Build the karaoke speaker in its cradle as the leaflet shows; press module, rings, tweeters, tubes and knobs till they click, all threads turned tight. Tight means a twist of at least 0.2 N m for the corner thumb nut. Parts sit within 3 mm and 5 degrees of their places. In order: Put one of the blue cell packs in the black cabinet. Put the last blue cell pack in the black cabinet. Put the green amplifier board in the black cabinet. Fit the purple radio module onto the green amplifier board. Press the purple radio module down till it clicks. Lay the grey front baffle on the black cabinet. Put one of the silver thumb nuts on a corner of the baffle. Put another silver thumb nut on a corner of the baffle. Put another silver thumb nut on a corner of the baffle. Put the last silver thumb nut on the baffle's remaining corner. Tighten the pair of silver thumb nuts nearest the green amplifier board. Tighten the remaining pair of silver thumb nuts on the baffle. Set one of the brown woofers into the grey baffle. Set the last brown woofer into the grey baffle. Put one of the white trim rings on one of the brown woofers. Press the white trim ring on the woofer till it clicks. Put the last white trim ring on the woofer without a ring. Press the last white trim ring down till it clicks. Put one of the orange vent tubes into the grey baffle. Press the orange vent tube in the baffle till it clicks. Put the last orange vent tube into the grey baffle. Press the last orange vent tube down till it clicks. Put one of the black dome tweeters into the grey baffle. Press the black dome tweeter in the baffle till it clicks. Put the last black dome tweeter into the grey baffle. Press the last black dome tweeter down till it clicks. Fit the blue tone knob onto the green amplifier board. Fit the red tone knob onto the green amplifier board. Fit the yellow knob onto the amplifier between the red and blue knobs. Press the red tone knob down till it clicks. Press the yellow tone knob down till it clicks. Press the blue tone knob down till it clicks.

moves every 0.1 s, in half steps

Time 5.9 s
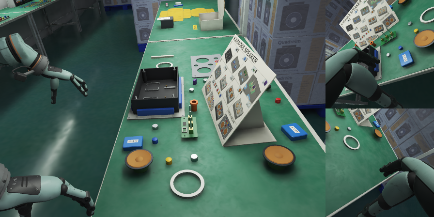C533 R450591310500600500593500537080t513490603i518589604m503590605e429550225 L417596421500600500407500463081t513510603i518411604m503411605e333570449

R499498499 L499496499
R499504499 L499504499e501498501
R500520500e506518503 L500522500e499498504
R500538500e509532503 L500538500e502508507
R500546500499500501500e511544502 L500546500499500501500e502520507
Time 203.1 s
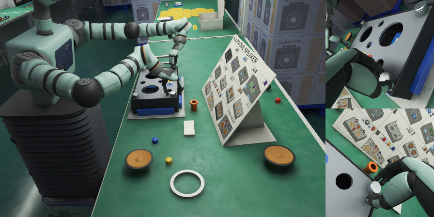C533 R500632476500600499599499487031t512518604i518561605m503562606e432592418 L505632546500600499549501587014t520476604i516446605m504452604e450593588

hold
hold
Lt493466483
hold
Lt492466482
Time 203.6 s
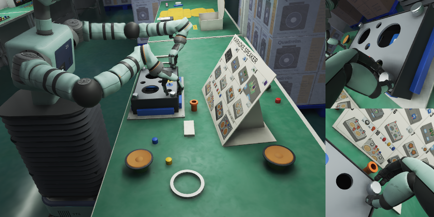C533 R500632476500600499599499487031t512518604i518561605m503562606e432592418 L505632546500600499551500586014t519476604i516446605m502452604e450593587

hold
hold
Lt492466482m502508496
L493492502
Lt491466482i500528486
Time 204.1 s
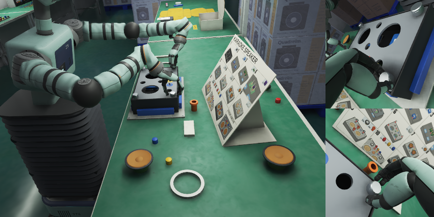C533 R500632476500600499599500487031t512518604i518561605m503562605e432592418 L505632546500600499550501586015t517476604i516446605m503451604e450593588

hold
Rm501500500
Lt492466482i498526487
Rt500504500i500494500m500494500 Lt496481493i498514495m500506497
R497496503501500501500 L494492500503500500500t502500500i499499500m500501499
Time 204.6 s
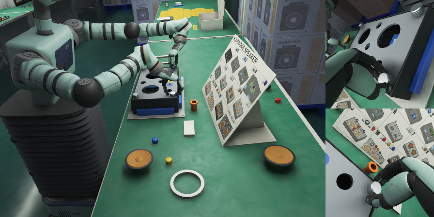C533 R500632476500600499599500487027t512519604i518558606m503559606e432592418 L504632546500600499550501586016t513476604i519446605m503449605e450593588

Ri500494500m500494500 L493492499503498500500t503501500i499499500m501500499
Rt500504501i499500500m500494500 L494494500500494500500t502501500i500498500m501499500
R497496500500502500500i500501500m500494500 L494494500500474500500t500501500i500498500m500499500
Rt500502500m500499499 L494496500500444500500t500501500i500497500m500498500e482516566
R497496500500502500500t501514495i500488497m500495497 L496496502500424500500t499506500i500493500m500490500
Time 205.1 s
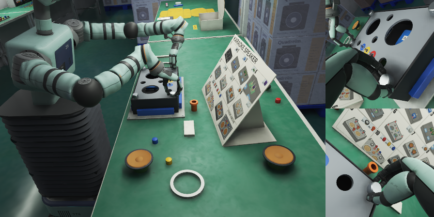C533 R500632476500600500599500486021t512522605i518556606m503555606e433591418 L504631546500600501522499598024t515481604i519442605m504446605e448595597

R497496500500502500500t503528488i499479492m501490495 L496498502500416500500t498505500i499495500
R497496500500504500500t505536481i499474488m501485493 L497498500499434499500t498503500
R497494500500506500500t503529487i499479492m501488495 L497496500497470500500m500498500
R499494499500512500500t502526489i499481493 Lt499499500
R497494500500524500500t502524490i498483494m500489496
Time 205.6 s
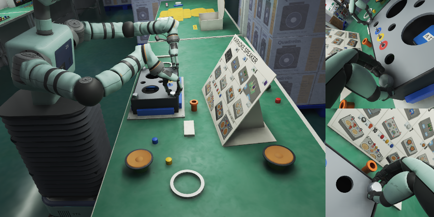C533 R500632476499600500598501478016t513525604i519553605m504554605e433591419 L504631546499600500484500599034t513484604i518438605m504438605e443597609

R497494500500532500500t503529487i497482492m500488495
R497494500500534500500t504527488i499482493m500489495
R496494499500534500500t506530485i498481491m500487494
R497494500500534500500t506525490i497485494m500489496
R496494499500534500500t508528487i498482492m501488495
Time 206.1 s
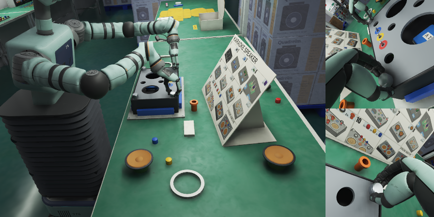C533 R500632477500600500586500448016t508525604i517552605m502555605e437589425 L504631546499600500485500599033t513484604i518438605m504438605e443597609

R494492497500534500500t510532484i500481491m502486494
R494492497499534501500t511535481i499479490m501485493
R493492499500534500500
R497492500500526500500t512534482i493482491m500485493
Ri494481491
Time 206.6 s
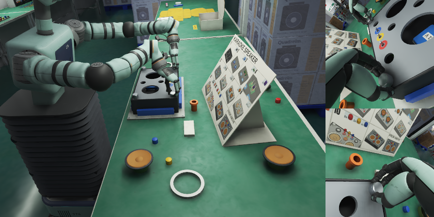C533 R500632477500600500569500427013t506526603i521550604m503554605e440585432 L504631546499600500485500599033t513484604i518438605m504438605e443597609

R494492497500504500500
Rt515534481
hold
hold
Rt516534481i496479490
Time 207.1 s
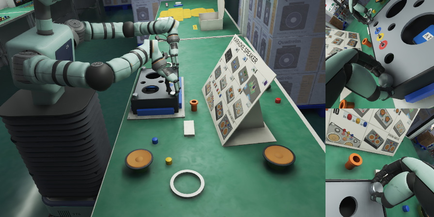C533 R500632477500600500568499427014t507526603i521550604m503555605e440585432 L504631546499600500485500599033t513484604i518438605m504438605e443597609

hold
L496498499
hold
hold
hold
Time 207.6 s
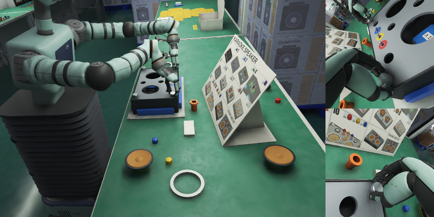C533 R500632477500600500568500427015t510526603i520551605m503555605e440585432 L504632546499600500485500599033t513484604i518438605m504438605e443597609

R494494497501500501500t508519493i498488495m501492497 L496494499501500499500t500495500i500506500m500505500
R494494497501498501500t499500500i500499500m500499500
R494494497500494500500t500499500i500501500m500501500 Lt500495500i500506500m500505500
R496494499500486500500t500499500i499501500m500502500 L496496499500502497500t500496500i500506500m500505500
R496496499500460500500t501499500i499501500m500502500 Lt500496500i500504500m500505500
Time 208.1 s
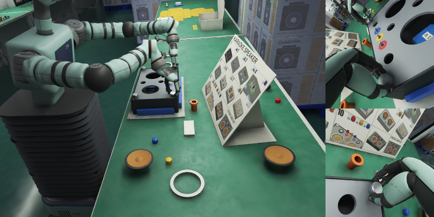C533 R500632477500600500575500434020t509523604i520555606m503558606e440586431 L504631546501600500486500599021t513478605i518445606m504445605e443597609

R496496499500432500500t500498499i500501499m500502499 L499496499500502500500t500501500i500500499m500505500
R497496497501418501500t501492500i499507499m500507499 L499496499t500493498i500507498m500502499
R497496497500420500500t502493501i499508500 L497496497500502500500t502478492i499516494m500506497
R499496499500450497500i498507500m500503500 L497496500500504500500t503471489i499520493m500508496
Ri498502500m501499500 L497494500500508500500i499518493
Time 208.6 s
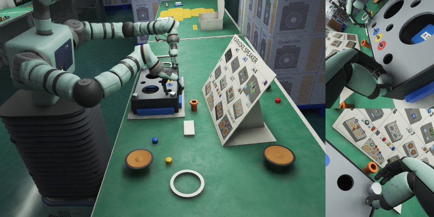C533 R500631476500600499599500487035t511516604i519563605m503564605e433592418 L504632546500600500489500599017t513476604i518447605m503447605e443597608

Rt501500500 L499494499500518500500t503471488i499519492m501509496
L499494499500528500500i499520492
L497494500500534500500t501469486i499521491
L496494499501534499500t500466483i497523489m500510495
L496492499501534499500t500465481i496524488m500511495
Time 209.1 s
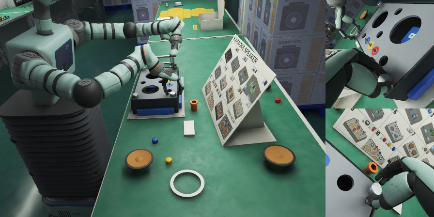C533 R500632476500600500599500487034t512516604i518563605m504562605e433592418 L504632546500600500513500599015t517476604i517448605m503448604e446596602

L497492500500534500500
L499492499500534500500t498466482
L497492500501534499500
L497492500503534500500t494466482m502508496
L497492497503532500500t493468483m502510495
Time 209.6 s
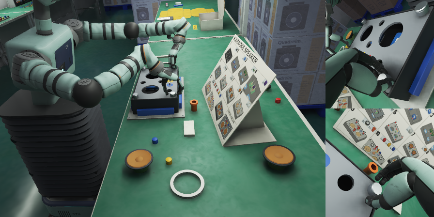C533 R500631477500600500599500487034t512516604i518563605m504562605e433592418 L504632546500600499547500589011t522472603i520448605m503448604e449594591

L497492497501520499500
hold
Lt490470484
Lt489470483
hold
Lt488470483
hold
Lt487470483m502511494
hold
R500498497
hold
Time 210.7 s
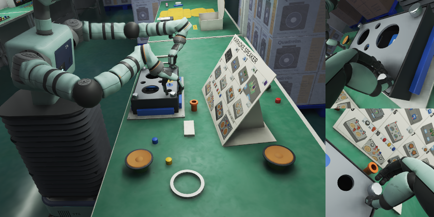C533 R500632476500600500599500487034t512516604i518563605m504562605e433592418 L504632546501600499551500586011t522472603i520449605m503448604e450593588

hold
hold
R497498497t501505500i500496500m500496500 L499492499503500500500t492484494i498512496m501506498
R497498494501500501500 L499492499503498500500t501500500i500501500m500501500
Ri500496500m500496500 L497492497503494500500t500501500i500499500m500499500
R497496500500502500500t500504500i500496500m500496500 L496492499500486500500t500500499i500499499m500498499
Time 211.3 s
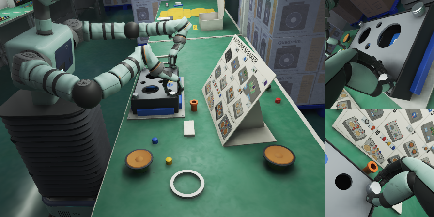C533 R500632476499600500599501487025t513521604i518558605m504558605e432592418 L504632545501600500548500588016t524476604i520447605m503447605e450593589

Rt500504500i500496500m500496500 L496492502500458500500t499500499i500499499m500497499
R496496502500502500500t500499500i500496500m500496500 L496494502500430500500t499500499i500498499m500497500
R497496500500502500500i500496500m500496500 L496496502500418500500t495507500i499492500m500492501
R497496500500502500500i500501500m500496500 L497498500499422499500t491509501i498492501e473506567
R497496500500504500500t501509498i500496499m500499499 L497498500499452499500t492506501i498495501
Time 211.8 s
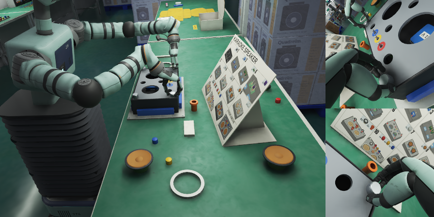C533 R500632476499600500599501485022t513520604i518556605m504553605e432592418 L504631546501600501487499599031t517483604i519438605m503439605e444596607

R497496500500508500500t502524492i499486495m500494497
R499498499500518500500t504535485i499477491m500489495 Lt497500501
R499496499499528499500t504531486i499479491
R499494499499534499500t505532485i500479491
R499494499500534500500t507535482i500477490m501489495
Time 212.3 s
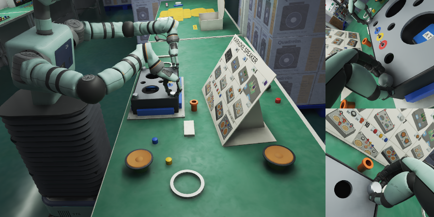C533 R500632476500600500593500463015t509525604i520553605m503553604e435591422 L504631546501600500485500599033t513484605i518438606m503438605e443596609

R497494500500534500500
R497494500500534500500t508532484i495480491
R497494500500534500500t509532484i494479490
R497494500500534500500t510526489i495482493m500491496
R497496500500534500500t513527488i497481492
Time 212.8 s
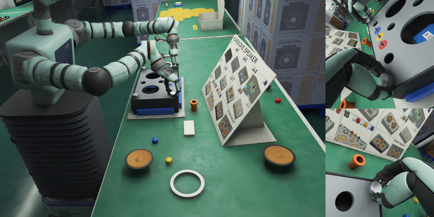C533 R500632476500600500576501435014t504526603i518553605m504553605e438588428 L504631546501600500485500599033t513483605i518438606m503438605e443596609

R497496497499530499500t515530486i498479491m500489495
R497496497499520499500t517533482i499477489m500487494
Rt516534482m500490495
Rt516533482i499476489
Ri497476488m501494497
hold
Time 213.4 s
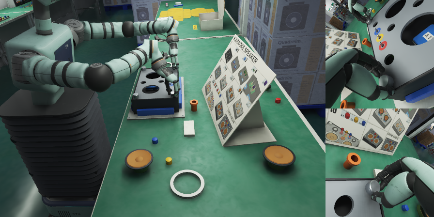C533 R500632476500600500568500427012t507527603i519554605m503549603e440586432 L504631546501600500485500599033t513483605i518438606m503438605e443596609

hold
Rt516533482i497475488
hold
L501498501
hold
Rt517533481i497475487m500495498 L499498501
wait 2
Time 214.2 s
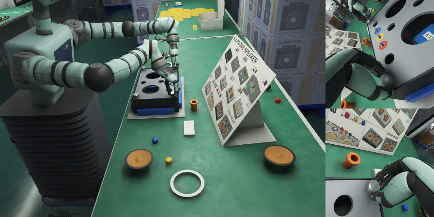C533 R500632476500600500568500427012t508527603i519554605m504549603e440586432 L504631546501600500485500599033t513483605i518438606m503438605e443596609

R499494501500498500500t514526488i498480491m500496498
R499496501500496500500t506510498i500493498m500499500
R500496503500494500500t500499500i501500500m500501500
R500496503500486500500t500499500i502501500m500502500 L497498500
R499496501501458501500t501499500i501501500m500502500
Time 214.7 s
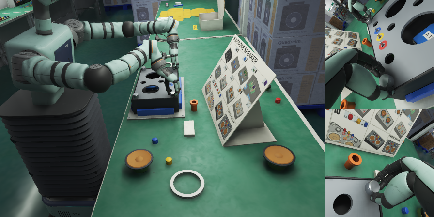C533 R500632476500600500572500431016t507525603i518556605m503550603e439587430 L504631546501600500485500599033t513483605i518438606m503438605e443596609

R499496501501430501500t501498500i501502500m500502500
R497496500501418499500t502494500i501505500m500506500e470526444
R497496500500422497500t503491501i500508500m500510501
R497496500500452497500t503494501i499506500m501511501
R497496500501482499500t503497501i499501500m500506501
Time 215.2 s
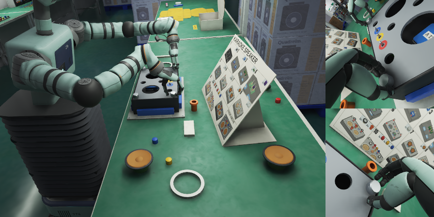C533 R500632476500600500599500486033t510517604i519564605m503561604e433592418 L504631546501600500485500599033t513483605i518438606m503438605e443596609

Ri499498500m500501501
hold
Rt501504500i500498500m500498500
R500498503500502500500t501506500i500495500m500495500
R502498504i500495500m500495500
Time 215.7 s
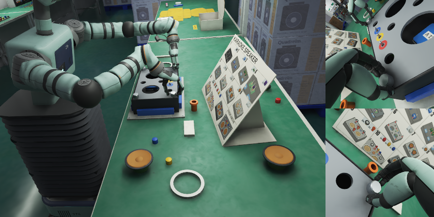C533 R500632476500600500599500487026t513520605i518559605m503559605e432592418 L504631546501600500485500599033t513483605i518438606m503438605e443596609

Rt500505500i500495500m500495500
R499496501500502500500t500504500i500495500m500495500
Rt500499500i500495500m500495500
R499496499500502500500t500499500i500499500m500495500
Rt501509498i500495498m500498499
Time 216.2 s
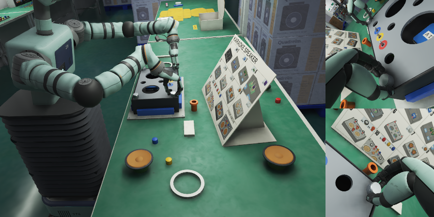C533 R501632476500600500599500486020t513521605i518555606m503553606e433592419 L504632546501600500485500599033t513483605i518438606m503438605e443596609

R497498500500502500500t502525492i499486495m500494497
R497496500500504500500t504536483i499478491m500490495
R497496500500508500500t505538480i499476489m501488494
R497496500500520500500i498475488m501488494
R499494499500530500500i496476489m501487494
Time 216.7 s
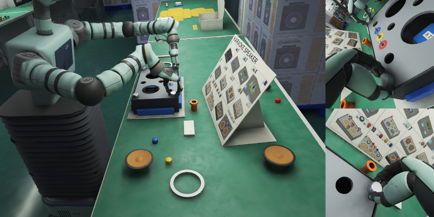C533 R500632477500600500597501475016t510525604i518553605m504553605e434592420 L504632546501600500485500599033t513483605i518438606m503438605e443596609

R499494499500532500500t507537480
R497494500500532500500t509537480i498476489
R497494500500534500500
R497494500500534500500
R497494500499534501500t513537480
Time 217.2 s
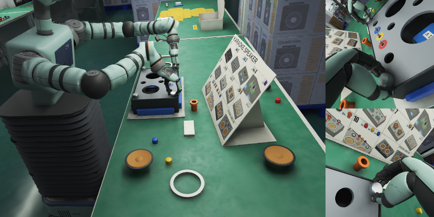C533 R500632476500600500584500446015t505525603i519551605m504554605e437589426 L504632546501600500485500599033t513483605i518438606m503438605e443596609

R497494500499534501500
R497494500500534500500t517537480m500485493
R497494500500532500500
R497494500499520499500t521536480
hold
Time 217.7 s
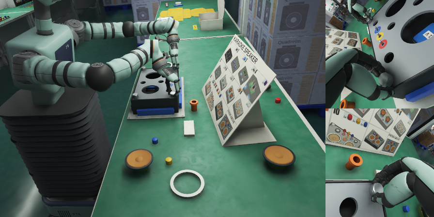C533 R501632477500600500568500427014t505525603i519550604m503554605e440586432 L505632546501600500485500599033t513483605i518438606m503438605e443596609

hold
Rt519538479i497480490
hold
R497494497501500501500t511521493i498489496m500492497
R497494497501498501500t499500500i499500500m500499500
R497494497500496500500t499499500i500501500m500501500
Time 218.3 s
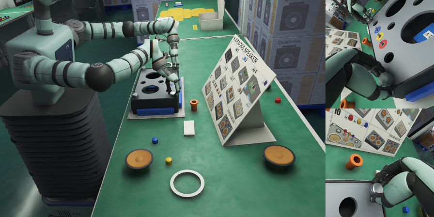C533 R501632477500600500570500428017t506523604i520550605m503555605e440586432 L505632546501600500485500599033t513483605i518438606m503438605e443596609

R497494497500494500500t499499499i500502500m500502500
R496496499500476500500t500500499i500502500m500502500
R496498499501444501500t500499500i500502500m500503500
R496498499501424501500t503493500i500509500m500508500
R497496497501416499500t506492500i499510500m500506500
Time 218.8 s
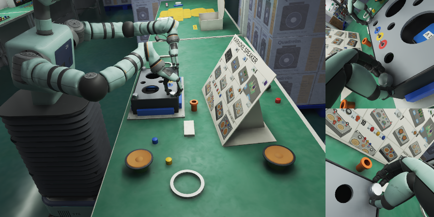C533 R500632477499600500594501466029t507518604i520558605m503562606e436590424 L504631546501600500485500599033t513483605i518438606m503438605e443596609

R499496499501434499500t506495500i498507500
R497498500501470499500t504500500m500500499
Rm501499500
R499496501
R497496500500500500500
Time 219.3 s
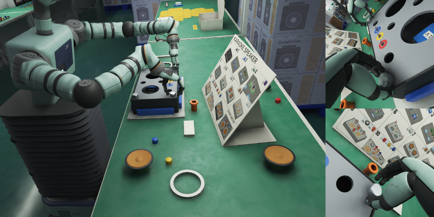C533 R500632477500600500599500487033t512516604i518562605m504563605e433593418 L504632546501600500485500599033t513483605i518438606m503438605e443596609

R496484499500498500500t500499501m500501500 L496482499500498500500t500501500i500499500m500499501
R494464500500496500500 L494458500500494500500
R485460502500484500500i500501500 L483440501500480500500m500499500
R469476501500464500500 L463436501500456500500
R455490502500444500500 L449446502500436500500
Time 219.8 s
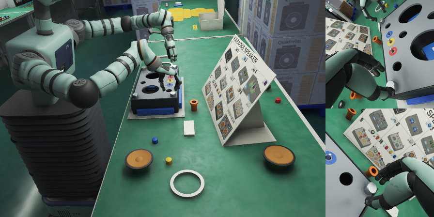C533 R496626477500600500600500508035t512515605i518563605m504564605e431591415 L499619546501600501461499592035t513484605i518437606m503437605e440590615

R443496502500430500500 L443466502499428501500
R441498502501424501500 L442482503499426501500
R442498503501424501500 L443490502499424501500
R442496503500424500500 L442494501499422501500
R441496502501422501500 L443496502499424501500
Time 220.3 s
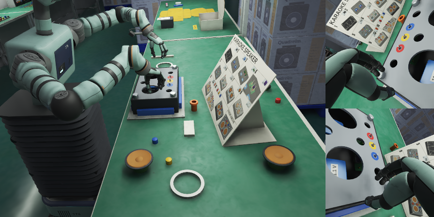C533 R480625477500600499570500571035t512515605i518563605m504564605e421594404 L484616547500600501410500543035t513484605i518437606m503437605e433578625

R439496504501422501500 L443502502499424501500
R439498504501422501500 L442508503499422501500
R441498502500424503500 L443514502500424503500
R442496503500426503500 L445524500500426503500
R449498505501434501500 L452530502501434501500
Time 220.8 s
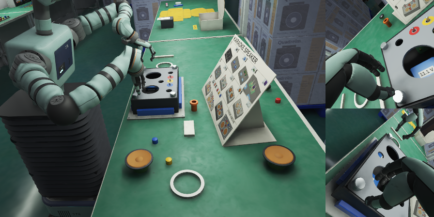C533 R464625478500600500506500600035t512515605i518563605m504564605e418596402 L469621547500600499403500474035t513484605i518437606m503437605e438568617

R461498504501450501500 L463530501501450501500
R476498502499468501500 L475522501501470501500
R487498502499486501500 L487508502500486500500
L496500502
R499496501
